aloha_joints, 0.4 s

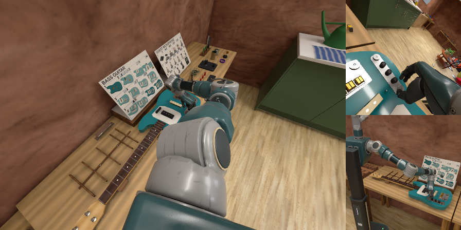R joints -38 62 25 73 53 -100 148, 128 -658 106, 0 1 -100, -100 -10 0, 27, tips 15 25 124, 23 66 125, 6 67 125, -9 40 61, -21 40 56. Torso joints 857. Base. Head -74 53. Camera 70 -80 770, 16 -58 -80, -96 -27 0
[-0.669, 1.086, 0.432, 1.272, 0.927, -1.739, 2.581, 0.28, 0.015, 0.025, 0.124, 0.023, 0.066, 0.125, 0.006, 0.067, 0.125, -0.009, 0.040, 0.061, -0.021, 0.040, 0.056, 0.857, 0.000, 0.000, 0.000, -1.299, 0.921]

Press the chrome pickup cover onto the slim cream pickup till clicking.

[-0.765, 1.132, 0.395, 1.677, 0.843, -1.758, 2.583, 0.50, 0.015, 0.015, 0.124, 0.023, 0.078, 0.125, 0.006, 0.078, 0.125, -0.009, 0.040, 0.063, -0.021, 0.040, 0.058, 0.857, 0.000, 0.000, 0.000, -1.299, 0.921]
